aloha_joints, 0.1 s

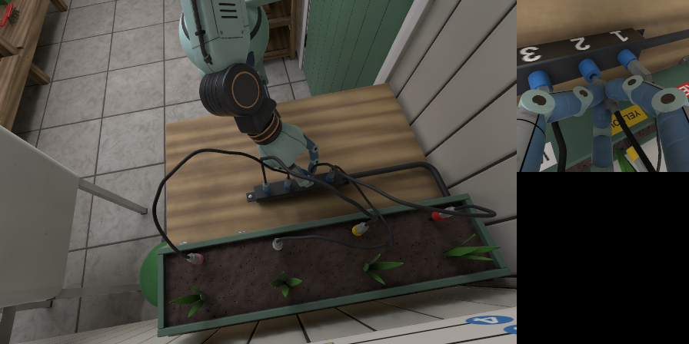R joints 7 25 98 53 39 -102, 569 54 861, 34 45 -83, 47 68 56, 6, tips 0 -8 144, 11 5 145, -11 5 145. Torso joints 161. Base. Camera 747 -68 1353, -40 4 -92, 28 96 -8
[0.116, 0.440, 1.719, 0.927, 0.676, -1.778, 0.04, 0.000, -0.008, 0.144, 0.011, 0.005, 0.145, -0.011, 0.005, 0.145, 0.161, 0.000, 0.000, 0.000]

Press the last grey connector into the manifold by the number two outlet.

[0.115, 0.449, 1.721, 0.937, 0.669, -1.791, 0.11, 0.000, 0.007, 0.135, -0.020, -0.006, 0.122, 0.019, -0.006, 0.121, 0.161, 0.000, 0.000, 0.000]
